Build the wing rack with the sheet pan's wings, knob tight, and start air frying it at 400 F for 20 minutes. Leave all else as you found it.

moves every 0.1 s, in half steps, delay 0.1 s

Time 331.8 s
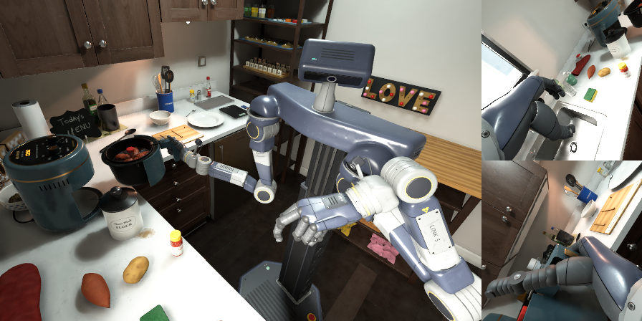C534 R416656505402484490489505599042t595477582i519535578m505533575r491530570l476536569e540682461 L534607340466594494594534498058t515489624i524417625m506415625r490460566l479461560e619627317

R500478487492490506500 L415502566498530517500t500496500i500505500m500505500e412520479
R501476493490492507500 L417500569499526516500t500496500i500505500m500505500
R504476498489494508500 L418500571501522515500t500496500i500505500m500505500
L420500572501516511500i500505500m500505500
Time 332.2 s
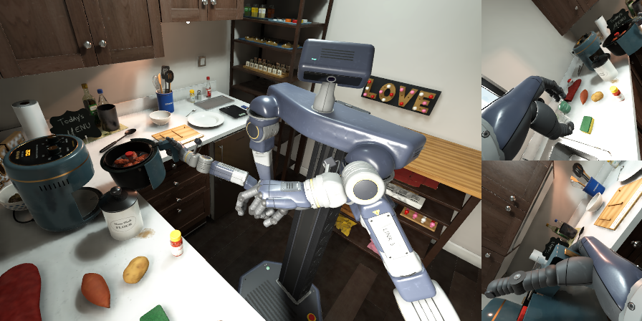C534 R414656502402488483482504598042t595477582i519535578m505533575r491530570l476536569e540682461 L513607356455589502587545478047t515484624i524423626m506421625r490460566l479461560e599629313

L420500572500512509500t500497500i500505500m500505500
L418498571t500497500i500505500m500505500e406466498
R506478503489500508500 L416498572502502504500t500496500i500506500m500505500e401458505
L416500572501500502500i500506500m500505500e396458517
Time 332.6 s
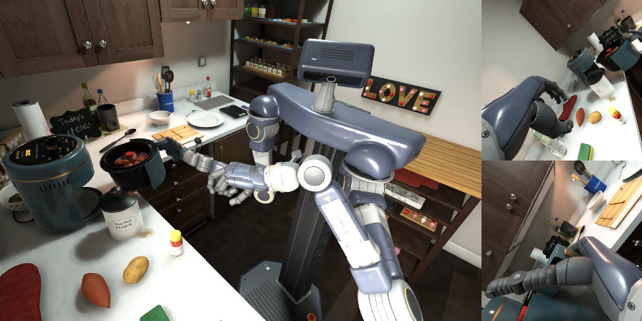C534 R414656501402488482481504598042t595477582i519535578m505533575r491530570l476536569e540682461 L494607372451587506583549472037t515480624i524430626m506427625r490460566l479461560e577621313

L418500571t500496500i500506500m500505500e398464525
L418498571t500496500i500506500m500505500
R508480502 L419498570t500496500i500506500m500505500
L426498564t500496500i500506500m500505500
